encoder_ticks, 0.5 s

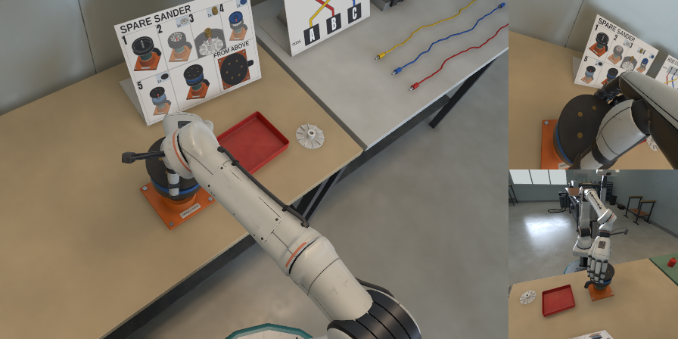R joints -26 5 97 -39 56 33, 626 227 190, 0 5 -100, 99 -15 -1, 136, tips 22 -19 174, 29 150 176, 5 146 178, -18 143 173, -40 143 148. Torso joints 364. Camera 96 302 1093, 45 -25 -86, -24 -96 15
1750,2108,3155,1601,2680,2421,136,22,-19,174,29,150,176,5,146,178,-18,143,173,-40,143,148,364

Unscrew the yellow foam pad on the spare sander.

1836,2094,3174,1952,2583,1899,131,20,2,179,29,141,179,6,143,178,-18,142,173,-40,143,149,364
